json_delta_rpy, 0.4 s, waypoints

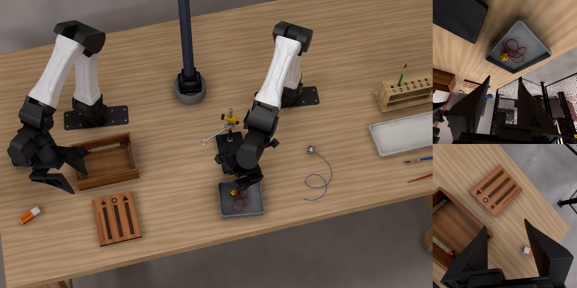R 337 -344 125, 46 27 -85, 84 -45 31, 75. L 373 103 96, 25 -46 -85, 89 46 1, 58. Camera 1253 -71 1922, -48 6 -88, 12 99 0

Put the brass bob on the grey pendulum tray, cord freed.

{"right": {"position": {"x": 0.0, "y": 0.1, "z": 0.0}}, "left": {"position": {"x": -8.7, "y": 15.7, "z": 45.6}, "rotation": {"roll": 0.2, "pitch": -0.2, "yaw": 0.0}}}
